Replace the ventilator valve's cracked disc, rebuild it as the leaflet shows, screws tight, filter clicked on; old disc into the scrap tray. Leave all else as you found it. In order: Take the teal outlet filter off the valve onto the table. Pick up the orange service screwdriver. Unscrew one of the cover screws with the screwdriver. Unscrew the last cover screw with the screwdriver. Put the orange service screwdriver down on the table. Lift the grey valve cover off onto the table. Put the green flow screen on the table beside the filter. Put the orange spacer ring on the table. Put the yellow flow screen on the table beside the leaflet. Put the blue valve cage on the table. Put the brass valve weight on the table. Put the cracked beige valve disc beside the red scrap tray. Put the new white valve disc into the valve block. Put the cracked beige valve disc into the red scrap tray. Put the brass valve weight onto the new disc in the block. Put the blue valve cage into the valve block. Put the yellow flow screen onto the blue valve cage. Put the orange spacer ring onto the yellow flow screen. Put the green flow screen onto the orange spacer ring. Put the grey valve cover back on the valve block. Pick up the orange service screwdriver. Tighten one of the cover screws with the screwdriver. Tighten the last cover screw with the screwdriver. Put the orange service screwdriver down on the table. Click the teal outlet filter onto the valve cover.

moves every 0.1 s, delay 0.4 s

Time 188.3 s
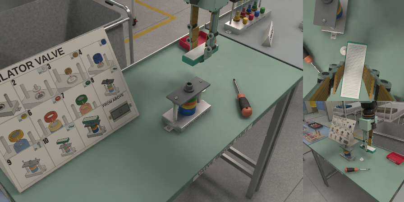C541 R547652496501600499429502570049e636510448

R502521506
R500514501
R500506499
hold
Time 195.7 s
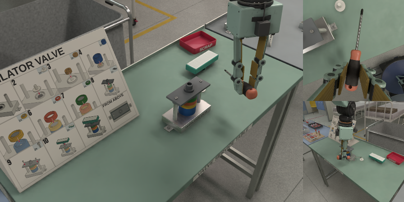C541 R572643439507597479596499527032e649484423

R480485466484484491500
R483505471486487492500
R488522479489490494500
R491538484491492495500
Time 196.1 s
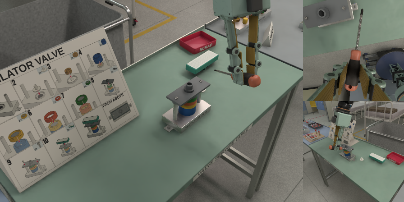C541 R565626427520591464588500547032e642490422

R491547484493493495500
R491547484494493495500
R493540486495494496500
R495528491497496498500
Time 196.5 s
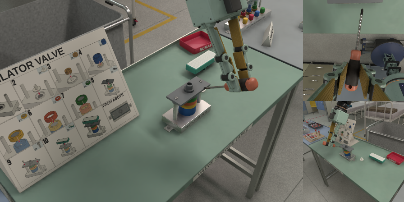C541 R559629417536582455578499562032e626508422

R497518495498498500500
R499507497
R500502499
R500499500
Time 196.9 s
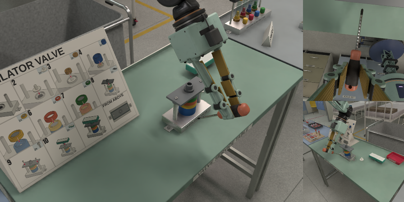C541 R556647411547575453572499570032e614526421

hold
R499500501
R495500505
R491499509
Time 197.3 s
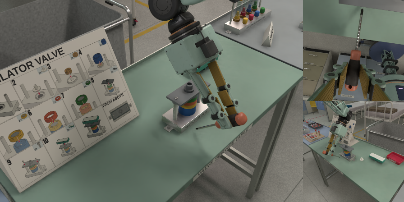C541 R555650410547574452571500570032e614527421

R489497511502500502500
R489493512505500505500
R487487513509500509500
R485484515513500513500
